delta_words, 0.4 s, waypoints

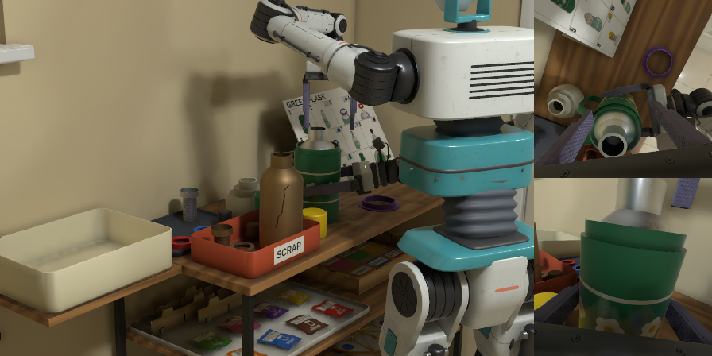R 114 632 2169, -98 18 6, 6 0 100, 123. L 167 480 2221, 0 100 -1, 99 0 -12, 108. Base. Camera 725, 0 27 96, 100 0 0

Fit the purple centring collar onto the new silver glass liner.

R right 0 tipaway 0 close 10 L right 76 down 78 away 47 cw 11 B500500500
